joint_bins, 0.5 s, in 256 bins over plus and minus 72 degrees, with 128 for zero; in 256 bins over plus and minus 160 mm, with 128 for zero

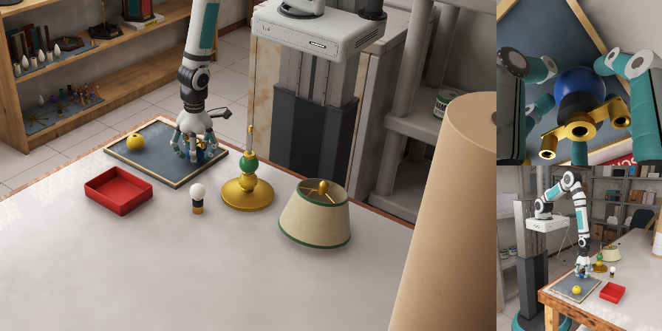R joints 9 51 116 0 14 -8, 486 -63 39, 0 0 -100, 100 0 0, 57, tips 0 -37 146, 35 -12 147, 22 29 146, -21 29 146, -34 -11 146. Torso joints 897. Base. Camera 1581 910 1005, -67 -48 -57, -60 80 4

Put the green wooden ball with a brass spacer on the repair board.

128 128 128 128 128 128 123 128 124 128 131 127 128 130 131 129 125 131 128 124 127 128 128 128 128 128
